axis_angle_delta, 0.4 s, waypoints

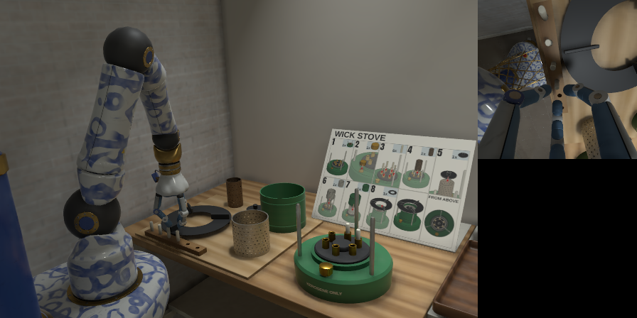R 364 35 83, 0 1 -100, 63 -78 -1, 23, tips 0 -20 147, 17 10 146, -17 10 147. Base. Camera -467 -661 559, 84 48 -27, 48 -88 -7

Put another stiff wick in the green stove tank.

position: -0.1 0.1 -1.3; gripper: 2.1; thumb: 0.0 0.1 0.0; index: -0.1 -0.1 0.0; middle: 0.1 0.0 0.0
base: 0.0 0.0 0.0
